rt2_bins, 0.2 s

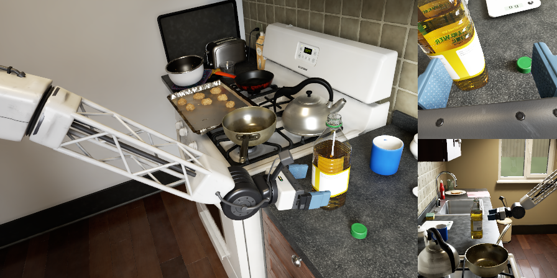R 988 -142 1052, 97 -14 -20, -14 -99 0, 94. Camera 635 -596 1556, 22 82 -52, 93 -35 -15

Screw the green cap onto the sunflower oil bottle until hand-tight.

0 127 106 121 135 169 121 9
